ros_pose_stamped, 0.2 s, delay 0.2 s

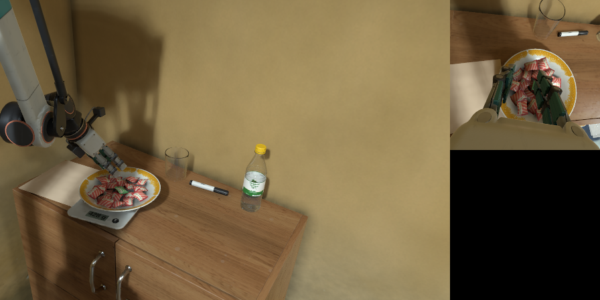R 631 -309 111, 31 -49 -81, -84 -54 0, 50. Camera -305 -297 659, 83 -32 -46, -30 -95 12
pose: {position: {x: 0.6305, y: -0.3087, z: 0.1108}, orientation: {x: 0.835, y: -0.458, z: 0.268, w: 0.148}}
gripper: {position: 0.0498}

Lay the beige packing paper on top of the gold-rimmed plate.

pose: {position: {x: 0.7053, y: -0.2506, z: 0.1099}, orientation: {x: 0.876, y: -0.363, z: 0.294, w: 0.118}}
